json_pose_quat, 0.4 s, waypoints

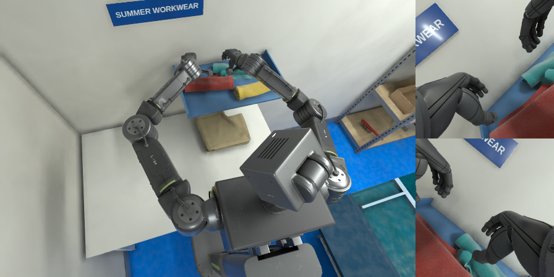R 711 -77 500, 37 15 -92, 91 11 39, 40, tips 12 13 104, 18 66 105, 3 66 105, -10 66 103, -23 68 92. L 722 76 494, 34 -9 -93, -93 11 -35, 41, tips 13 -12 105, 18 -66 105, 3 -66 106, -10 -66 102, -23 -68 92. Base. Camera -14 216 1214, 44 -15 -88, -22 -97 6
{"right": {"position": [0.711, -0.077, 0.500], "rotation": [0.094, 0.641, 0.740, 0.182], "gripper": 0.040, "thumb": [0.012, 0.013, 0.104], "index": [0.018, 0.066, 0.105], "middle": [0.003, 0.066, 0.105], "ring": [-0.010, 0.066, 0.103], "little": [-0.023, 0.068, 0.092]}, "left": {"position": [0.722, 0.076, 0.494], "rotation": [0.100, -0.649, 0.739, -0.151], "gripper": 0.041, "thumb": [0.013, -0.012, 0.105], "index": [0.018, -0.066, 0.105], "middle": [0.003, -0.066, 0.106], "ring": [-0.010, -0.066, 0.102], "little": [-0.023, -0.068, 0.092]}, "base": [0.000, 0.000, 0.000]}

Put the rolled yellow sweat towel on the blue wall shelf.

{"right": {"position": [0.688, -0.079, 0.505], "rotation": [0.110, 0.637, 0.736, 0.203], "middle": [0.003, 0.066, 0.106], "ring": [-0.010, 0.066, 0.102]}, "left": {"position": [0.698, 0.074, 0.499], "rotation": [0.118, -0.645, 0.735, -0.174], "thumb": [0.013, -0.012, 0.104], "ring": [-0.010, -0.067, 0.102]}}
